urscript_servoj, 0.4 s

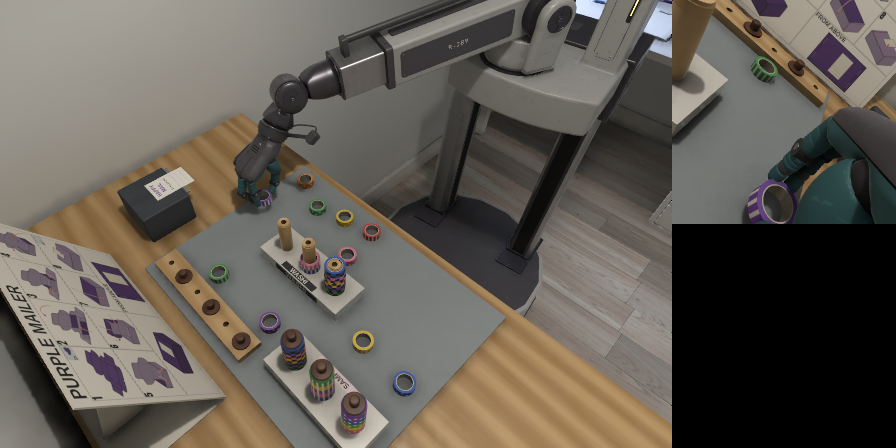R joints 30 81 76 18 -48 -31, 636 -274 52, 0 0 -100, 99 -13 0, 31, tips 15 23 122, 23 68 123, 7 69 123, -8 29 72, -16 31 62. Torso joints 701. Base. Camera 1087 303 805, -49 -41 -77, -62 78 -1
servoj([0.5232, 1.4112, 0.076, 0.3141, -0.8299, -0.5340])
rq_move(171)
set_thumb([0.015, 0.023, 0.122])
set_index([0.023, 0.068, 0.123])
set_middle([0.007, 0.069, 0.123])
set_ring([-0.008, 0.029, 0.072])
set_little([-0.016, 0.031, 0.062])
set_torso([0.701])
set_base([0.000, 0.000, 0.0000])

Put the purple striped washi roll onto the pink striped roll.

servoj([0.3778, 1.5498, 0.060, 0.1878, -0.9292, -0.3174])
rq_move(210)
set_thumb([0.016, 0.027, 0.121])
set_index([0.023, 0.064, 0.122])
set_middle([0.007, 0.065, 0.122])
set_ring([-0.008, 0.029, 0.065])
set_little([-0.017, 0.031, 0.059])
set_base([0.000, 0.000, -0.0001])
